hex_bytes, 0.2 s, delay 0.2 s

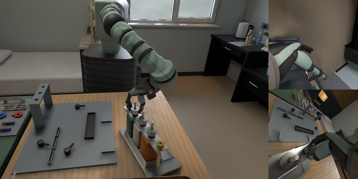R 23 430 635, -1 100 -1, -83 0 56, 27, tips 13 19 104, 20 59 105, 5 59 105. L 55 657 1550, 76 10 -65, -10 -96 -26, 81, tips 13 10 103, 18 -89 104, 3 -90 105. Base. Camera 1469, 2 47 88, 100 -4 0

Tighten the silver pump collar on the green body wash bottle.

8018057F68157F9AB8DF78008008008017F28008037F17F1800800800800800800000800800800800800800800800800800800800
